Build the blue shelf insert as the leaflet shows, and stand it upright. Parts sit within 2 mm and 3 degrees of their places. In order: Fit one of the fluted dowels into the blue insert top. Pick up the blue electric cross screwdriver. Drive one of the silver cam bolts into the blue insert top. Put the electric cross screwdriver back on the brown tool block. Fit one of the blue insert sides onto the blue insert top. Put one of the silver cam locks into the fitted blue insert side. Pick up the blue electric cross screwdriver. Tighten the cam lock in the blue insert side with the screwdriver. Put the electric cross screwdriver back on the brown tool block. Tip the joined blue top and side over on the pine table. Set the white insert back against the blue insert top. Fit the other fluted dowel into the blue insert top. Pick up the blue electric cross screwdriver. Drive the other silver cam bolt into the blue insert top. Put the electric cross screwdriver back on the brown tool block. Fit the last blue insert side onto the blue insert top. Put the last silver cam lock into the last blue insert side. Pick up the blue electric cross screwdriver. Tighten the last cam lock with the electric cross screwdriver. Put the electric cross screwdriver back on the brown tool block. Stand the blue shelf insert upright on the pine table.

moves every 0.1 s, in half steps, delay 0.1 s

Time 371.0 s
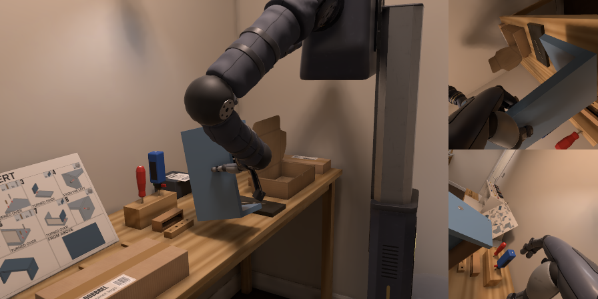C513 R500545628466593484416463462072t514503624i524590625m507591626r490540566l478539560e602478679 L496585558418526550445485418010t516468624i519443624m505443625r488444622l473445609e494522454

hold
Li499518492
hold
hold
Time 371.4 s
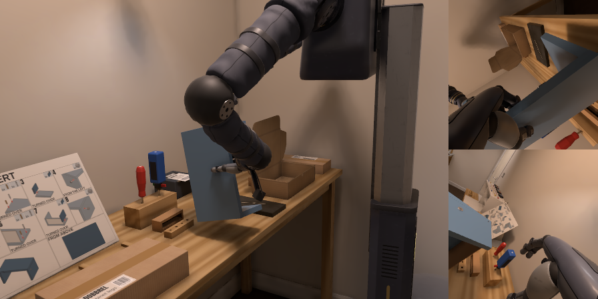C513 R500545628466593484416463462072t514503624i524590625m507591626r490540566l478539560e602478679 L496585558418526550445485418010t517468624i524444624m505444625r488444623l474445609e494522454

L503496501503500501500i495519491m500513493r500509496l499502499
hold
hold
Lt499460480m498512494l500502500
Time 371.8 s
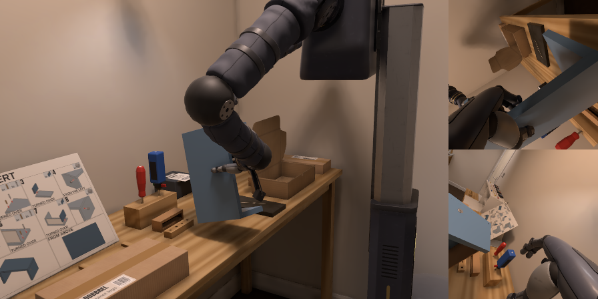C513 R500545628466593484415463462072t514503624i524590625m507591626r490540566l478539560e602478679 L496585558418526550445485418010t517469624i525445624m507444625r487444623l473445609e494522454

hold
Lr502510495l501503499
Lm501513493
hold
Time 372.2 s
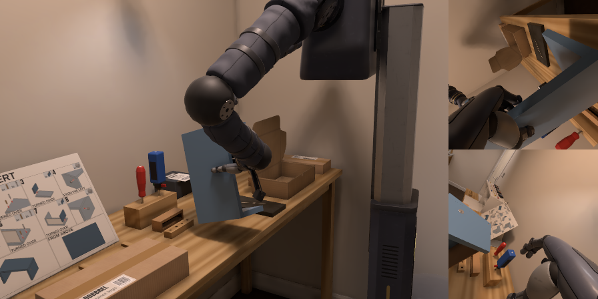C513 R500545628466593484416463462072t514503624i524590625m507591626r490540566l478539560e602478679 L496585558418526550445485418010t517469624i525445624m504444625r488444622l474445609e494522454

hold
Lr501509496l500501499
hold
Lm499512494
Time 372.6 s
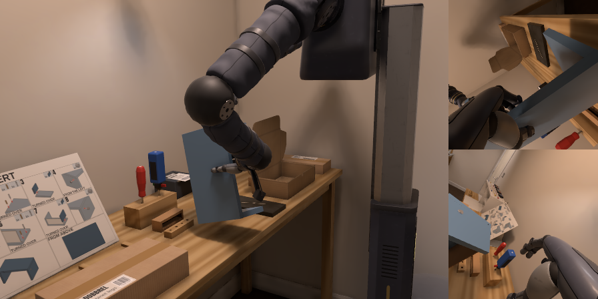C513 R500545628466593484416463462072t514503624i524590625m507591626r490540566l478539560e602478679 L496585558418526550445485418010t518469624i526445624m506444625r488444622l474444609e494522454

hold
Lt498460480l500501500
Lm501513493r501510495
hold
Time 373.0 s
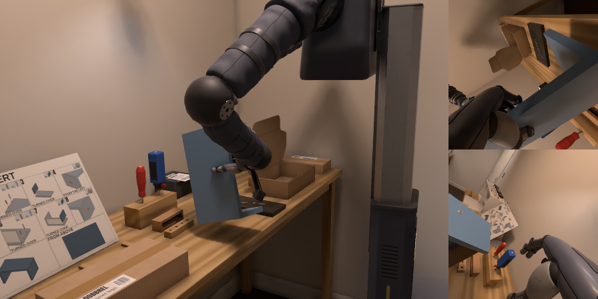C513 R500545628466593484416463462072t514503624i524590625m507591626r490540566l478539560e602478679 L496585558418526550445485418010t517469624i526445624m504444625r488444622l474443609e494522454

hold
hold
Lm499512494l501502499
hold
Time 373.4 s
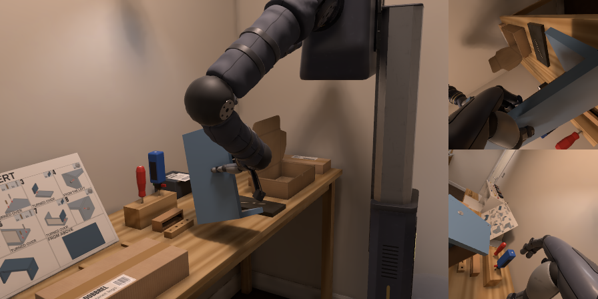C513 R500545628466593484416463462072t514503624i524590625m507591626r490540566l478539560e602478679 L496585558418526550445485418010t517470624i526446624m505444625r489443622l474443609e494522454

L502492499501500502500
L502486499497502506500m501514493l500501500
L502482499491502512500
L502484499488502516500
